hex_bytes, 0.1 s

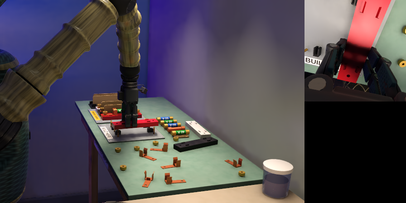R -78 547 1713, 1 100 0, 32 0 -95, 46. Base. Camera 621, 1 26 97, 100 -3 0

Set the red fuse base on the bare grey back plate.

80D807815800800800A33800800800
